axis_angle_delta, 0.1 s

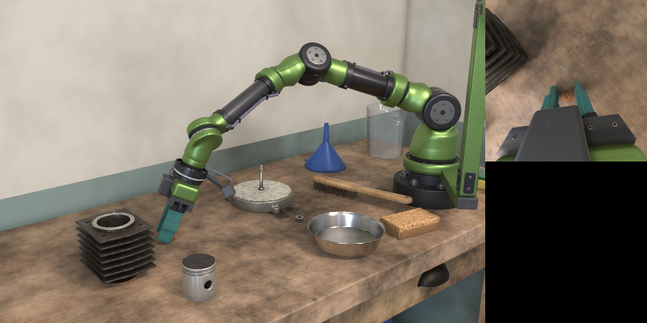R 568 299 17, 39 12 -91, 31 -95 0, 34. Camera 250 1325 509, 14 -94 -31, -99 -14 -2

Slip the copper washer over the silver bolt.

position: 0.0 0.0 0.0; gripper: 1.8
